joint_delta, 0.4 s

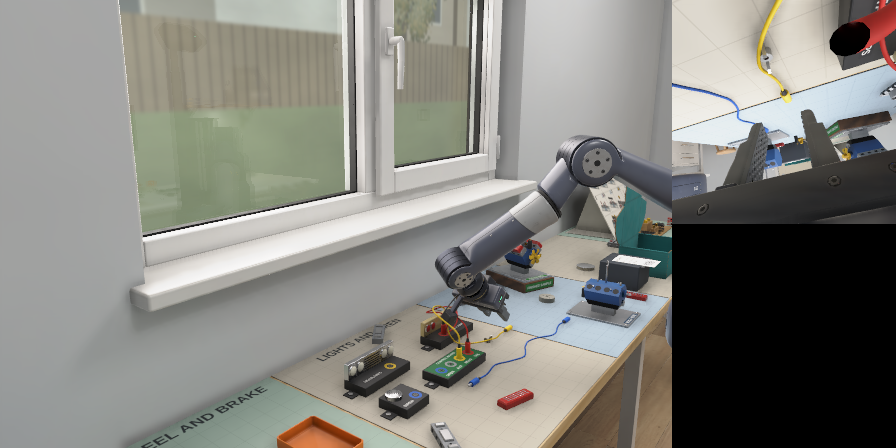R joints -40 74 51 -32 93 -36, 501 222 828, -7 -75 -66, 100 -9 -1, 35. Torso joints 514. Base. Camera -47 1392 1327, 65 -73 -22, -75 -66 -2

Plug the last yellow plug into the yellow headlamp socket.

R501503503499492505500 B500500500
